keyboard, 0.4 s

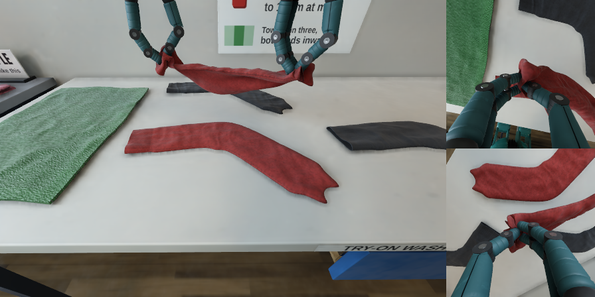R 123 85 328, 0 100 -1, -77 0 63, 0, tips 0 -9 146, 12 2 147, -12 4 147. L -125 86 398, -1 100 0, 97 1 25, 0, tips 0 9 145, 12 -5 146, -12 -5 146. Base. Head 0 40. Camera 1048, 0 64 77, 100 0 0

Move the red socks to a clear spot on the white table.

R> d6 f8 s16 e1 L> d8 f8 s7 e1
